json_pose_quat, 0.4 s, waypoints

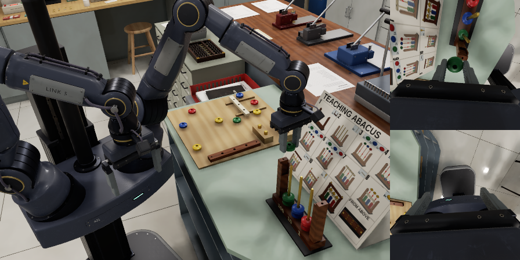R 308 16 1040, 0 0 -100, 0 -100 0, 110. L 423 456 959, 0 0 -100, -21 -98 0, 35. Base. Camera 927 -244 1613, -67 48 -57, 63 77 -9
{"right": {"position": [0.308, 0.016, 1.040], "rotation": [0.001, 1.000, 0.000, -0.001], "gripper": 0.110}, "left": {"position": [0.423, 0.456, 0.959], "rotation": [0.000, 0.995, -0.104, 0.000], "gripper": 0.035}, "base": [0.000, 0.000, 0.000]}

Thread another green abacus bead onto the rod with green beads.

{"right": {"rotation": [0.000, 1.000, 0.000, 0.000]}, "left": {"position": [0.462, 0.421, 0.951], "rotation": [0.002, 0.984, -0.177, 0.001], "gripper": 0.025}}
